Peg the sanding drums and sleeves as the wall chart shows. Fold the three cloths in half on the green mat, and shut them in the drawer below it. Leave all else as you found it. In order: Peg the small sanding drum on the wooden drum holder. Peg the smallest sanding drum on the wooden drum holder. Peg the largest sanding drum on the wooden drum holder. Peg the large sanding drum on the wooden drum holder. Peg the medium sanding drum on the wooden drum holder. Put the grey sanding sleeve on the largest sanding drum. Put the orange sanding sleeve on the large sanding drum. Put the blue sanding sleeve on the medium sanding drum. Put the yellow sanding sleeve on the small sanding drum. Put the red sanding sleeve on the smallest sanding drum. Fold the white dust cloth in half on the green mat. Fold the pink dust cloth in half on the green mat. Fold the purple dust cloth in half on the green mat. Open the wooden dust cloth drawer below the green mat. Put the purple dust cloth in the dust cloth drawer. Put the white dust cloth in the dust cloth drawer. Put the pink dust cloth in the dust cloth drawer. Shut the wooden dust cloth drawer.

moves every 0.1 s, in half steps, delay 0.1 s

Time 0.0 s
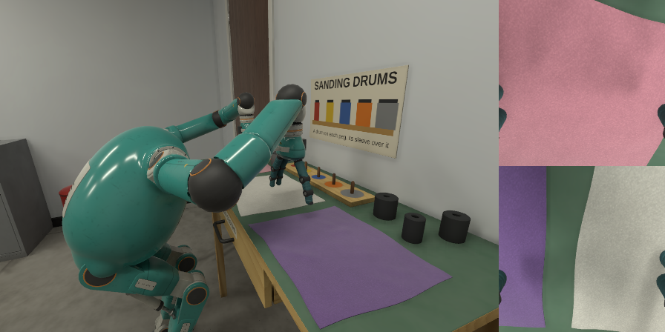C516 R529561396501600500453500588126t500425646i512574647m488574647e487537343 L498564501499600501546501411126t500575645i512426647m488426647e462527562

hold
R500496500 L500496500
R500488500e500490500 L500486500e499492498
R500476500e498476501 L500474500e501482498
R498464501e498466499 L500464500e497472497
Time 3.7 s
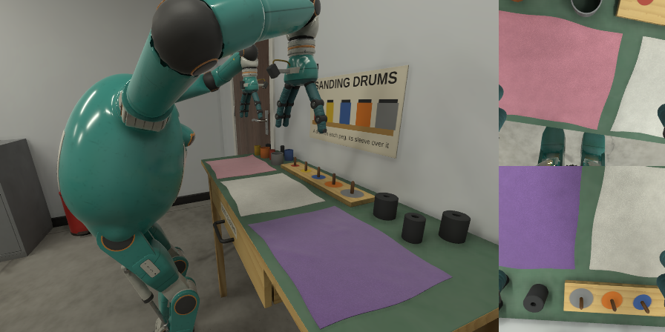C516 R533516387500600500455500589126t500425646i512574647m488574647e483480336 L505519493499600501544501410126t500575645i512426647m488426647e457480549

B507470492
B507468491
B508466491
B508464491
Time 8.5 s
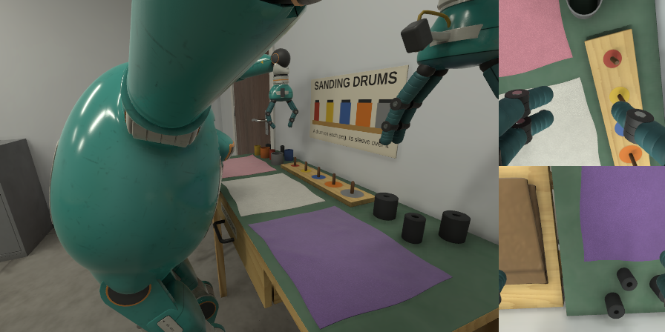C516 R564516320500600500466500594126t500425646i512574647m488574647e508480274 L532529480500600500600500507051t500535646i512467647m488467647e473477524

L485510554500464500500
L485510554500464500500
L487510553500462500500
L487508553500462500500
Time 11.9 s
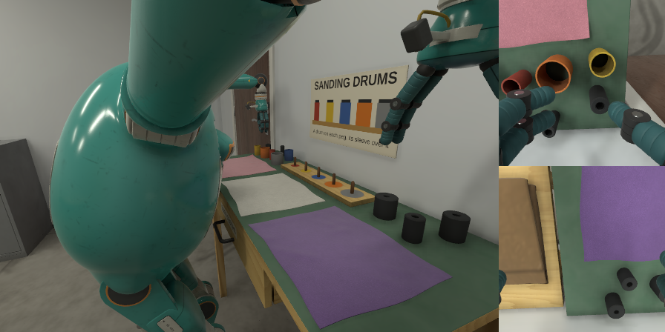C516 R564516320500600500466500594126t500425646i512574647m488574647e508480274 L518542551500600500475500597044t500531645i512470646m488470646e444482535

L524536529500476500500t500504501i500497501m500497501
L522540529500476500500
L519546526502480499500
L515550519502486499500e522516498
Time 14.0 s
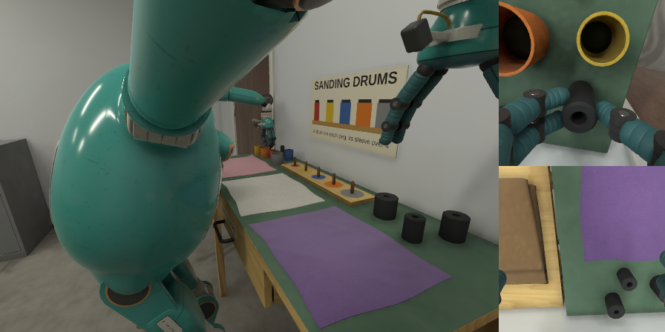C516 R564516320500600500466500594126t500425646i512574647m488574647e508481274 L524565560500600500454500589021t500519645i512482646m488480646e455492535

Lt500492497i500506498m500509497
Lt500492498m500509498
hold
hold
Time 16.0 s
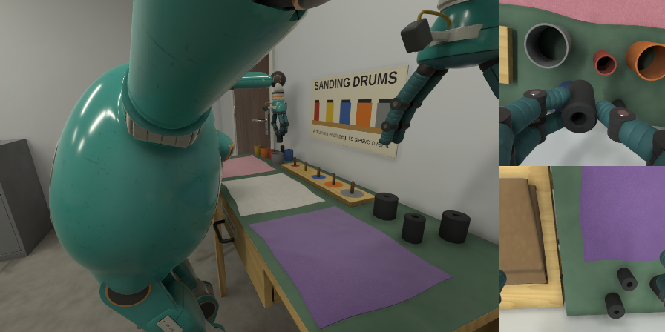C516 R564516320500600500466500594126t500425646i512574647m488574647e508480274 L537543520501600499459501591021t500519645i512482646m488480647e461482531

L528500410498504499500
L528500410498504499500
L528500412498504501500
L528500412498504501500e552492471
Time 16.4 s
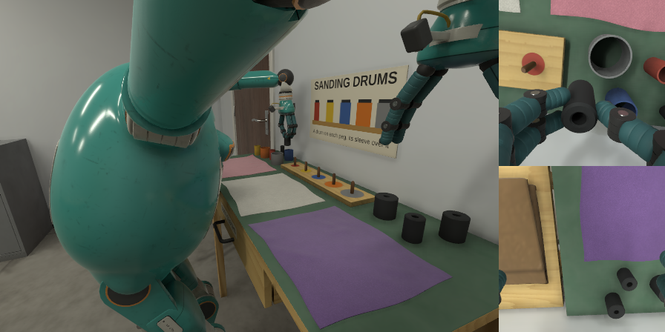C516 R564516320500600500466500594126t500425646i512574647m488574647e508480274 L543543501502600498462503592021t500519645i512482646m488480647e469483528

L528500412499504498500e550492470
L528500412499504498500
L528504410498504501500
L527508414498504501500
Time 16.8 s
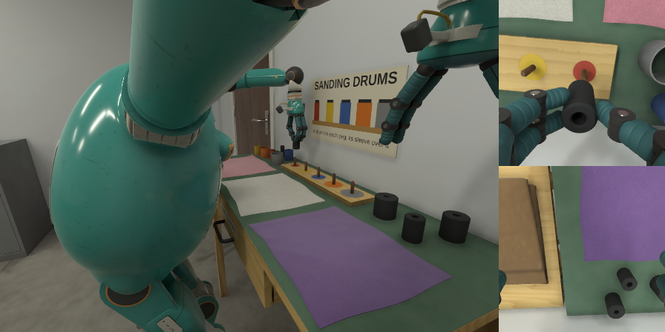C516 R564516320500600500466500594126t500425646i512574647m488574647e508480274 L549543481502600498464503593021t500519645i512482646m488480647e481482522

L523516430
L519522447499502498500
L512522468
L507516480
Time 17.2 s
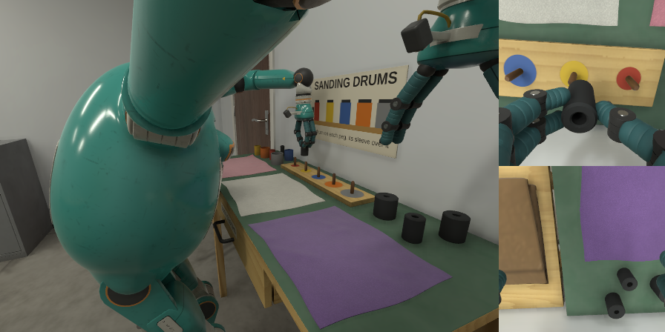C516 R564516319500600500466500594126t500425646i512574647m488574647e508480274 L553547467502600497466503594021t500519645i512482646m488480647e491484514

hold
L501502498
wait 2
L500502500
L499504498
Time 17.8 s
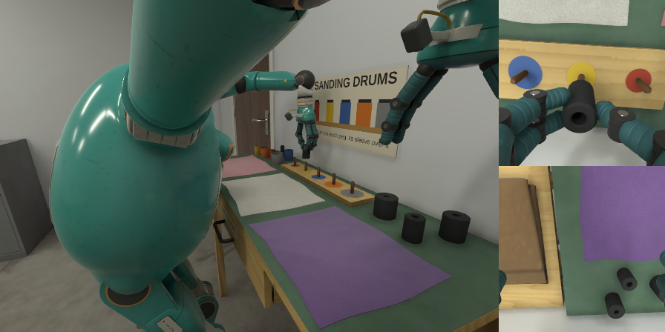C516 R564516320500600500466500594126t500425646i512574647m488574647e508481274 L554549465502600497466503594021t500519645i512482646m488480647e493485513

L499508498502500499500
L501510498504500499500
L501514498504500499500
L499518498
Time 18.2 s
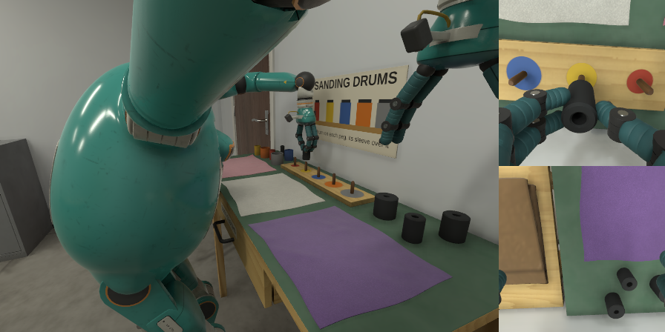C516 R564516320500600500466500594126t500425646i512574647m488574647e508481274 L554550465503600498466502594021t500519645i512482646m488480647e493485512

L499522498502500499500
L500524500
L500524500
L500522500
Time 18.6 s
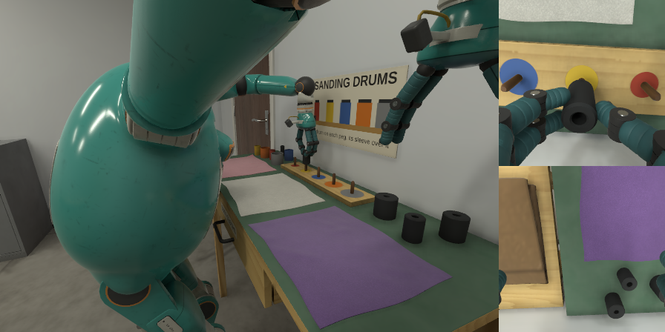C516 R564516320500600500466500594126t500425646i512574647m488574647e508481274 L554555465503600500466501594021t500519645i512482646m488480647e494487512

L500520500
L500520500
L500518500
L500512500
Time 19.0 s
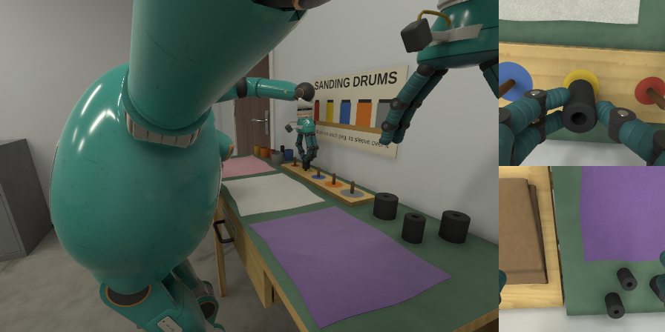C516 R564516320500600500466500594126t500425646i512574647m488574647e508481274 L554559465503600500466501594021t500519645i512482646m488480647e494490512

L500508500
L500506500
hold
Lt500490496i500507498m500510497
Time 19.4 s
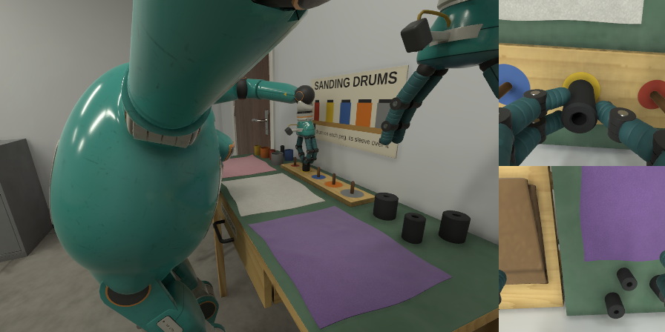C516 R564516320500600500466500594126t500425646i512574647m488574647e508480274 L554561464503600500466501594021t500519645i512482646m488481647e494491512

Lt500488495i500508497m500511496
Lt500487495i500509497m500512496
Lt500490497i500507498m500509497
Lt500497499i500502499m500503499
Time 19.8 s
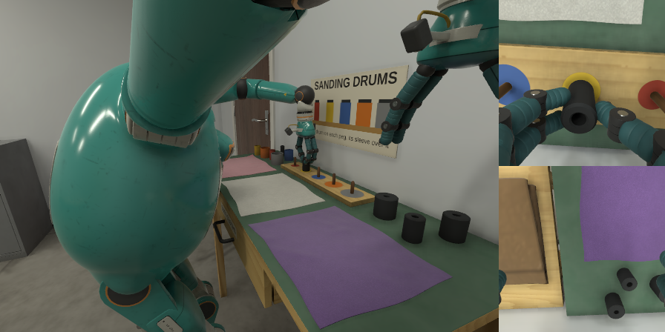C516 R564516320500600500466500594126t500425646i512574647m488574647e508480274 L554561464503600500466501594020t500519645i512483645m488481646e494491512

Lt500501500i500499500m500499500
Lt500502500i500498500m500498500
Lt500503500i500497500m500497500
Lt500504500i500495500m500496500
Lt500507500i500491501m500493500
Lt500506500i500493501
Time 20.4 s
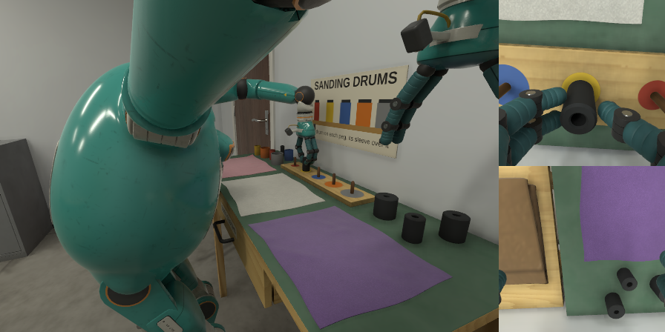C516 R564516320500600500466500594126t500425646i512574647m488574647e508481274 L554562465503600500466501594029t500523645i512478646m488477647e495491512

L500500500
Lm500499500
Lt500501500
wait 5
L500492500
L500480500
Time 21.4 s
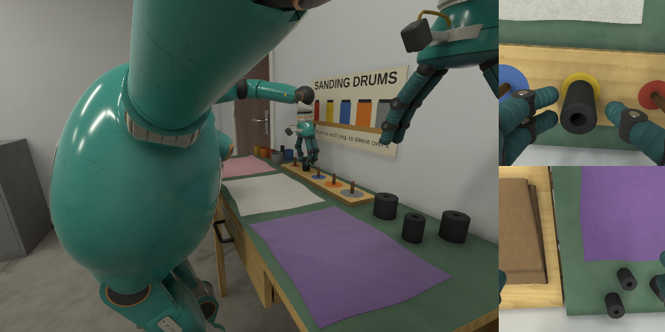C516 R564516320500600500466500594126t500425646i512574647m488574647e508481274 L554562465503600500466501594040t500529645i512473646m488472647e494491512

L500468500
L499462502
L497458519
L492458539501500498500
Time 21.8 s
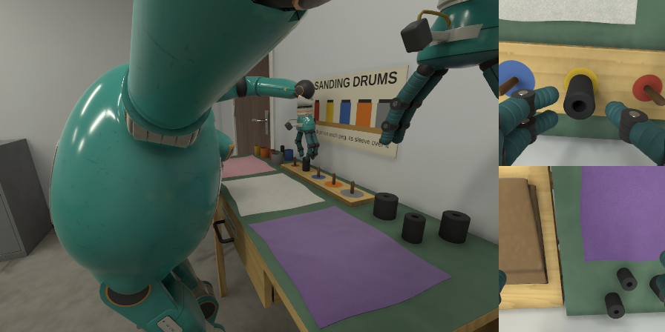C516 R564516320500600500466500594126t500425646i512574647m488574647e508481274 L554556465503600500466501594040t500529645i512473646m488472647e494488512

L489474559
L485492574501500498500e455488535
L485502583503500495500
L485500585503500495500
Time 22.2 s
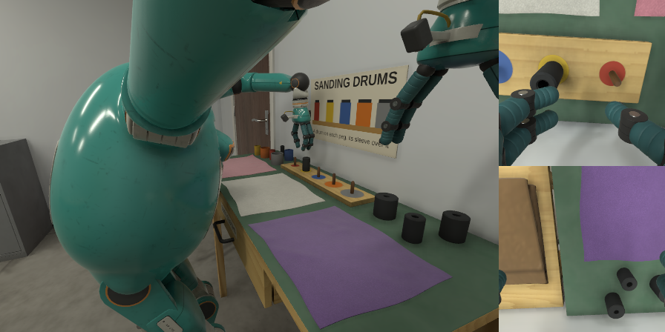C516 R564516320500600500466500594126t500425646i512574647m488574647e508480274 L552550477505600501466501594040t500529645i512473646m488472647e486485518

L485502583503500495500
L485502583503500495500
L485502583503500495500
L485500583
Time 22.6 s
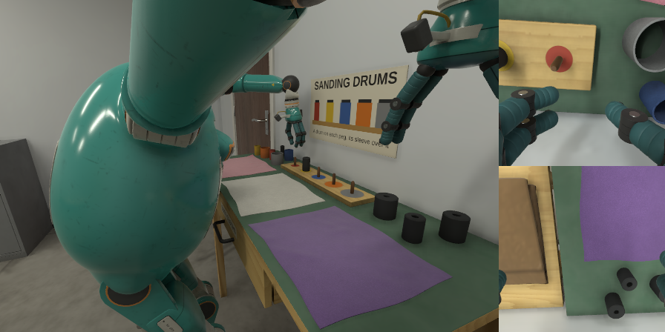C516 R564516320500600500466500594126t500425646i512574647m488574647e508480274 L548550495509600502466501594040t500529645i512473646m488472647e475485525

L485502583503498495500
L485502583503498495500
L482502581503500495500
L485500583503500495500
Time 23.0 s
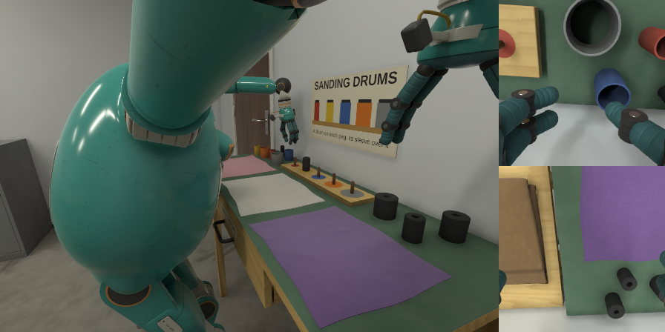C516 R564516320500600500466500594126t500425646i512574647m488574647e508480274 L545551513512599504466501594040t500529645i512473646m488472647e466485530

L485500583503500495500
L485502583e471496508
L484506581503500495500
L487512576503500495500
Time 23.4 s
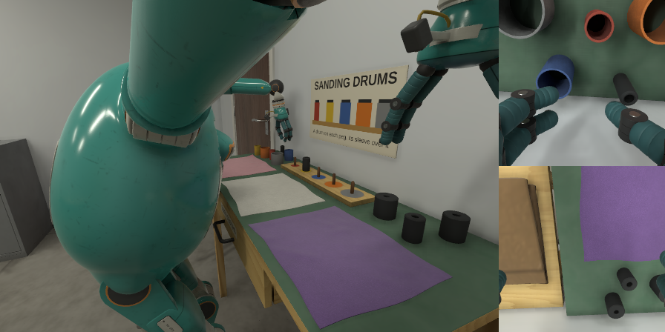C516 R564516320500600500466500594126t500425646i512574647m488574647e508480274 L542551531515599505466501594040t500529645i512473646m488472647e458485533

L491532558
L497548536501500498500
L502552516
L503544505
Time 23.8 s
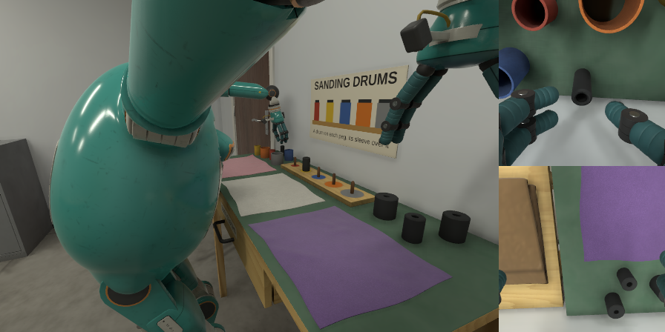C516 R564516320500600500466500594126t500425646i512574647m488574647e508480274 L540557544518598506466500594040t500529645i512473646m488472647e456488534

L502534501
L502524499
hold
L500504500
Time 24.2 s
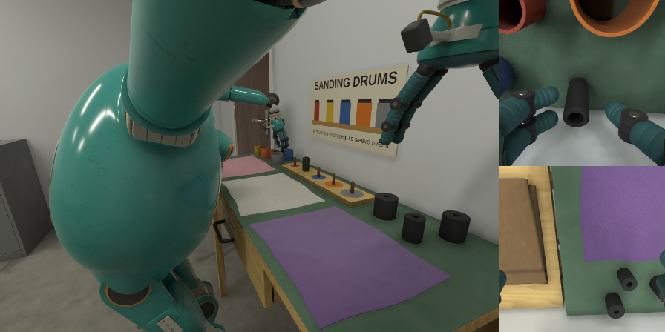C516 R564516320500600500466500594126t500425646i512574647m488574647e508480274 L541565545518598506466500594040t500529645i512473646m488472647e457491534

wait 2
Lt500497500i500504500m500504500
L501500498t500496500i500505500m500505500
L501502498t500496500m500505500
L501502498t500496500i500505500m500505500
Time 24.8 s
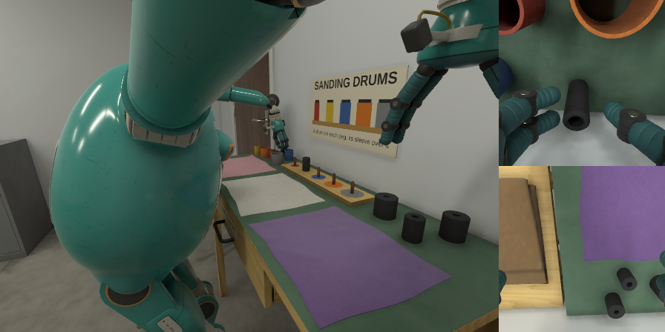C516 R564516320500600500466500594126t500425646i512574647m488574647e508480274 L541565544518598506466500594035t500527645i512475646m488475647e457491534

Lt500496500i500505500m500505500
Lt500496500i500505500m500505500
Lt500496500i500505500m500505500
Lt500496500i500505500m500505500
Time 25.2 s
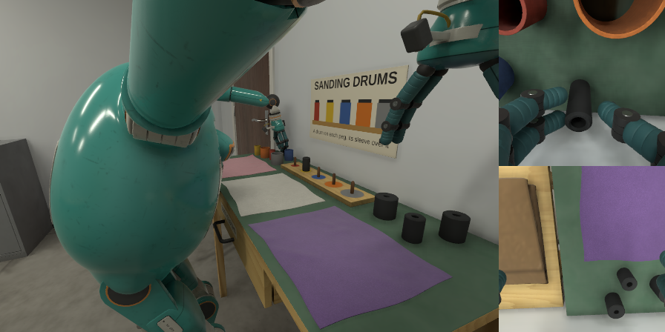C516 R564516320500600500466500594126t500425646i512574647m488574647e508480274 L541566544518598506466500594024t500522645i512481646m488480647e457491534

Lt500496500i500505500m500505500
Lt500496500i500505500m500505500
Lt500501500i500505500m500501500
Lt500499500i500501500m500502499
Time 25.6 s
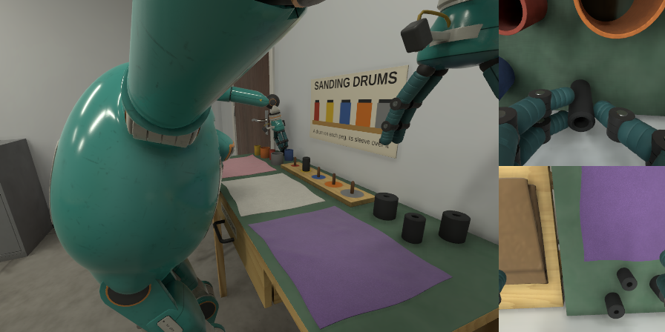C516 R564516320500600500466500594126t500425646i512574647m488574647e508480274 L541566544518598506466500594016t500518645i512486647m488484647e457491534

Lt500494498i500503499m500506498
Lt500488496i500506497m500509497
Lt500491497i500504498m500507498
Lt500491497i500505498m500508497
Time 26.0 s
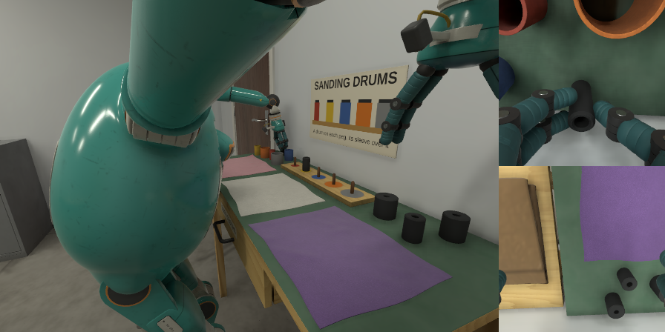C516 R564516320500600500466500594126t500425646i512574647m488574647e508480274 L541566544518598506466500594013t500517645i512488646m488485647e457491534

L500498500i500505498m500509497
L500490500t500490497i500506498m500510497
L500480500
L500468500
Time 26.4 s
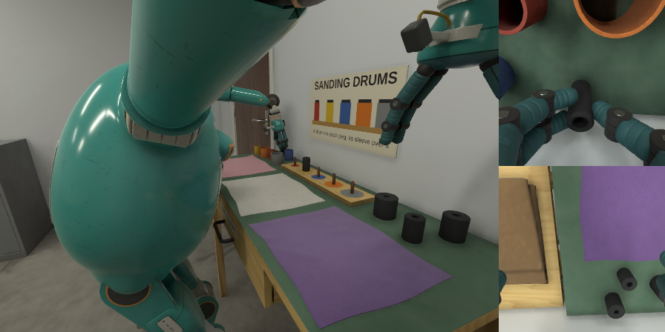C516 R564516320500600500466500594126t500425646i512574647m488574647e508480274 L541565544518598506466500594012t500516645i512489646m488485647e457491534

L500456500
L499440498
L500432494
L503436472
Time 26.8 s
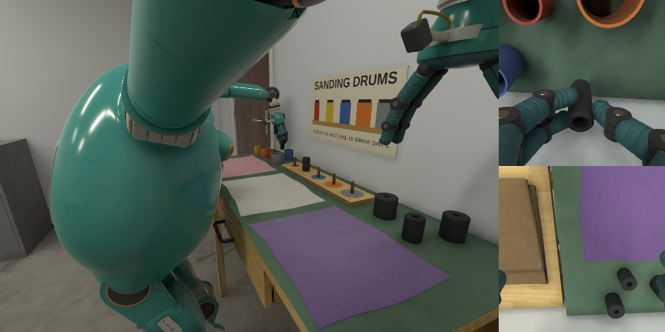C516 R564516320500600500466500594126t500425646i512574647m488574647e508480274 L541555544518598506466500594012t500516645i512489646m488485647e456488534

L504448447501502502500
L507468426501504502500e507480494
L510488414499504502500e517488493
L509500411499504502500e519492493
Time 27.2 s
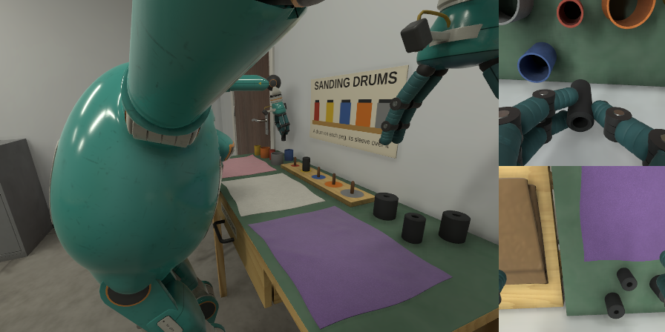C516 R564516320500600500466500594126t500425646i512574647m488574647e508480274 L542544534518598507467500595012t500516645i512489646m488485647e456483533

L509502409
L509500409500504500500
L509502409499506502500
L509500409
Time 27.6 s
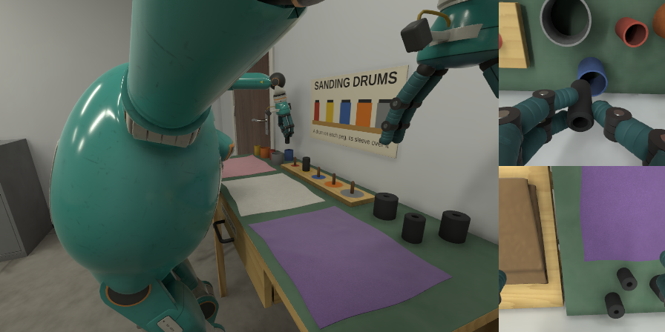C516 R564516320500600500466500594126t500425646i512574647m488574647e508480274 L544544514517598506470499595012t500516645i512489646m488485647e461482531

L509500411498504501500
L509502417498504501500
L509508425499504502500
L507516440t500491496i500505498m500511496e535498482
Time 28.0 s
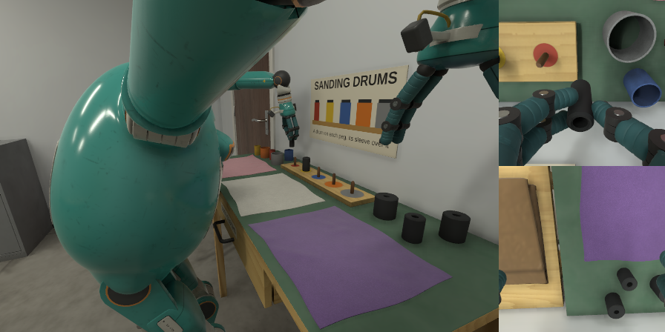C516 R564516320500600500466500594126t500425646i512574647m488574647e508480274 L546544495517598505473500596012t500516645i512489646m488485647e470482528

L505520455500502500500
L503520472
L502518483
L500510492
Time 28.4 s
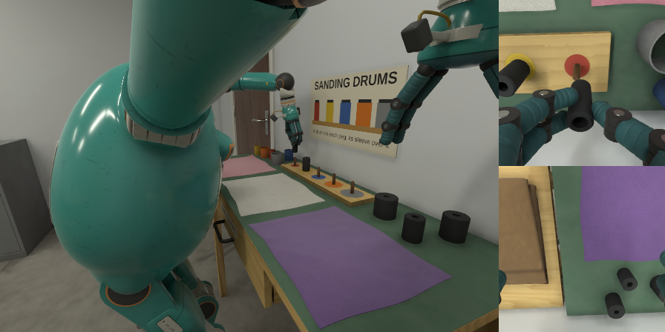C516 R564516319500600500466500594126t500425646i512574647m488574647e508480274 L547548485516599505474499597012t500516645i512489646m488485647e476483525

hold
hold
hold
L502502499
L502506499
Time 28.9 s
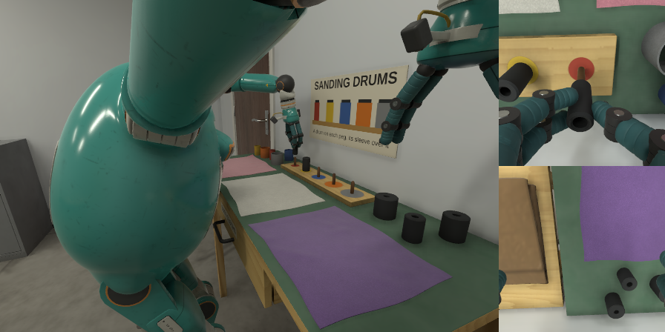C516 R564516320500600500466500594126t500425646i512574647m488574647e508480274 L547549484516599505475500597012t500516645i512489646m488485647e476483525

L502510499
L502514501
L502518501
L500520500
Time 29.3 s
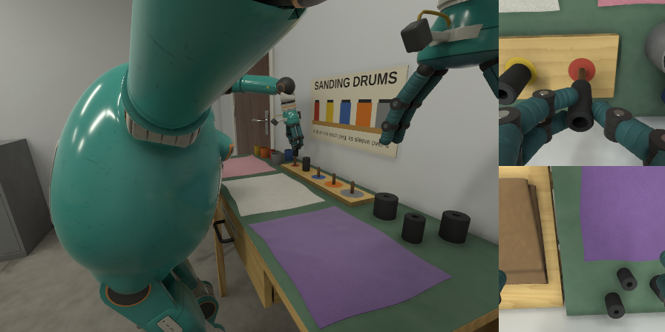C516 R564516320500600500466500594126t500425646i512574647m488574647e508480274 L547552484516599505475500597012t500516645i512489646m488485647e477484525

L500522500
L500526500
L500526500
L500522500
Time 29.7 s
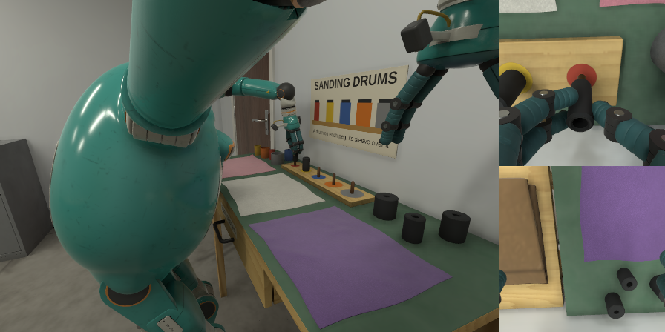C516 R564516320500600500466500594126t500425646i512574647m488574647e508480274 L547557484516599505474500597012t500516645i512489646m488485647e478487525

L500518500
L500516500
L501512502
L502508501
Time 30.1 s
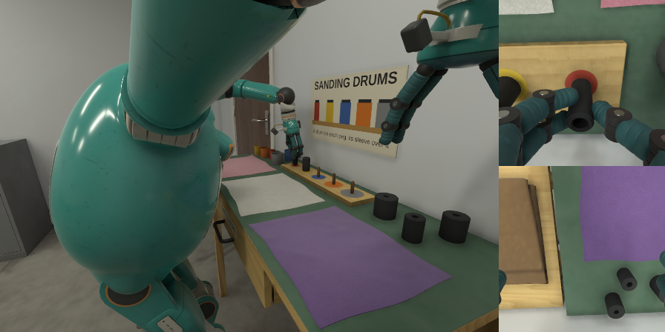C516 R564516320500600500466500594126t500425646i512574647m488574647e508480274 L547561483516599504475500597012t500516645i512489646m488485647e478489525

hold
Lt500489496m500512495
Lt500488495i500507498m500513494
Lt500486494i500508497m500514494
Lt500489496i500506498m500511496
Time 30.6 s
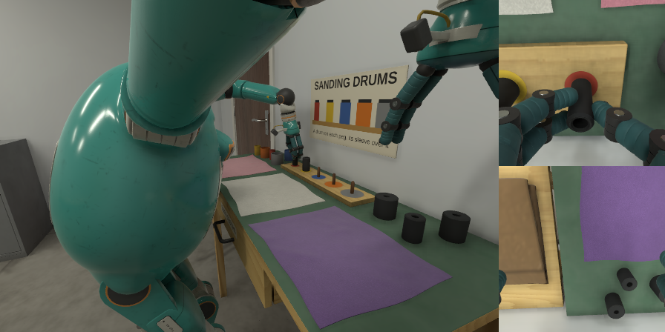C516 R563516319500600500466500594126t500425646i512574647m488574647e508480274 L547561483516599504475500597012t500516645i512489646m488486647e478489525

Lt500497499i500502499m500504499
Lt500501500i500499500m500499500
Lt500502500i500498500m500498500
Lt500503500i500496500m500497500
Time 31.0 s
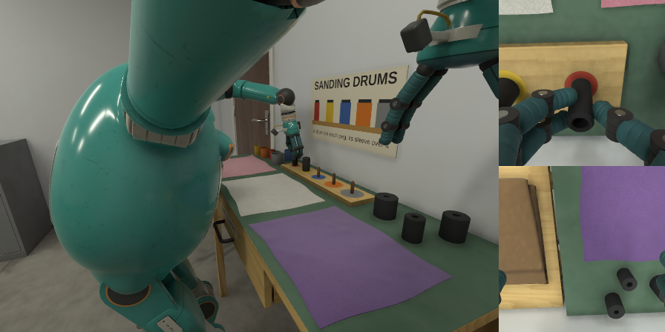C516 R563516319500600500466500594126t500425646i512574647m488574647e508480274 L547561483516599504475500597014t500517645i512488646m488484647e478489525

Lt500504500i500495500m500496500
Lt500513500i500484500m500487499
Lt500520500i500476500m500481499
Lt500522500i500475500m500477499
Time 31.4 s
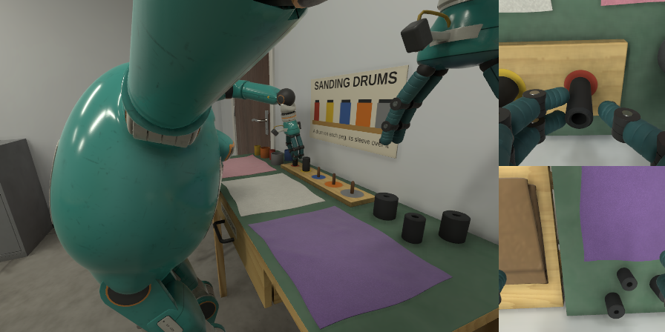C516 R564516320500600500466500594126t500425646i512574647m488574647e508480274 L547562484516599505475500597032t500526645i512478646m488477647e478489525

Li500483500m500484500
Lt500507500
hold
hold
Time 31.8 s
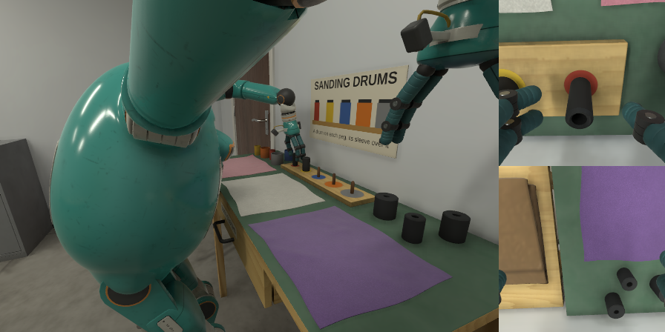C516 R564516320500600500466500594126t500425646i512574647m488574647e508480274 L547562484516599505475500597069t500544645i512457646m488458647e478489525

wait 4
L498492501
L498482501
L500472500
L500464500
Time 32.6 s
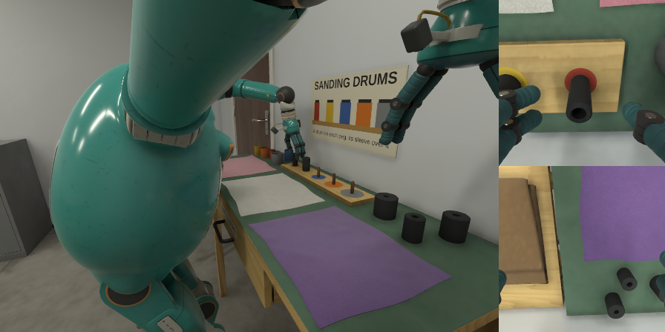C516 R564516320500600500466500594126t500425646i512574647m488574647e508480274 L547559484516599505475500597069t500544645i512457646m488458647e478488525

L495452505501504502500
L488446516501510504500
L479458528500520506500
L472478541500528508500
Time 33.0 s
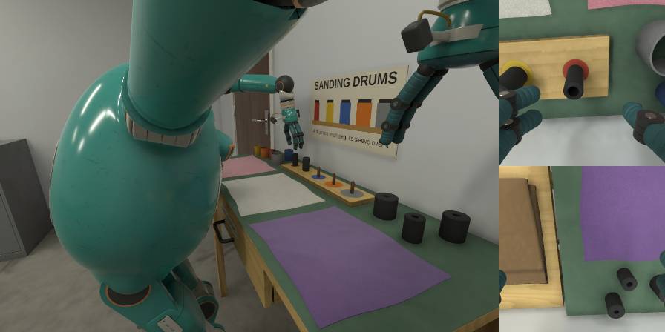C516 R564516319500600500466500594126t500425646i512574647m488574647e508480274 L545549486515599504480499598069t500544645i512457646m488458647e475484525

L467488546500532508500
L467492546500534508500
L466494544501534510500e466488511
L466494544501532510500e466492511
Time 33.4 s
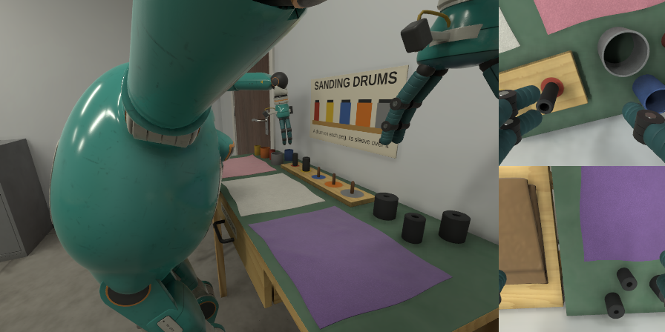C516 R564516320500600500466500594126t500425646i512574647m488574647e508480274 L538546496509600501504499600069t500544645i512457646m488458647e467483529

L470492541500530508500e470496510
L473496538500526508500
L477496531502522506500
L482496526501518504500
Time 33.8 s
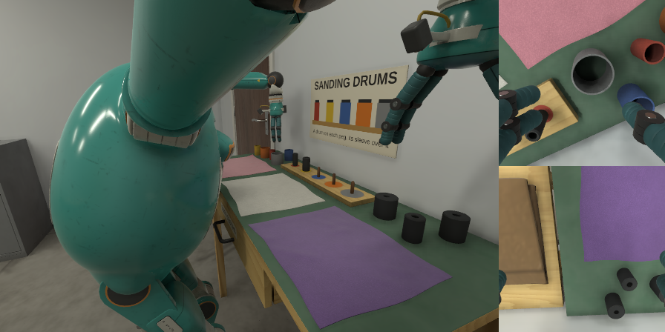C516 R564516320500600500466500594126t500425646i512574647m488574647e508481274 L531545504503600500525500597069t500544645i512457646m488458647e460482531

L486498518501514504500
L491498513501508504500
L495498505501504502500
hold
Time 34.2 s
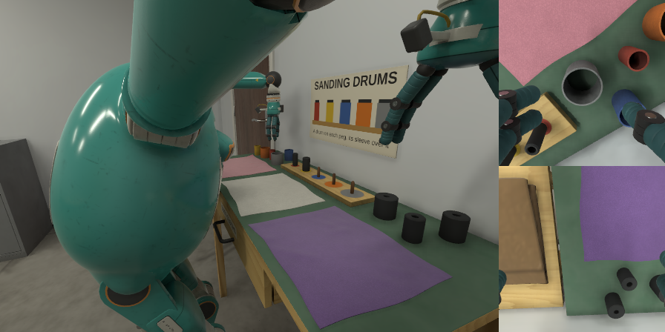C516 R564516320500600500466500594126t500425646i512574647m488574647e508481274 L529544508500600500534500594069t500544645i512457646m488458647e457482532

L500500500
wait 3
R500502500
R502506499502502499500
R504508501504502501500
R505510503504502501500
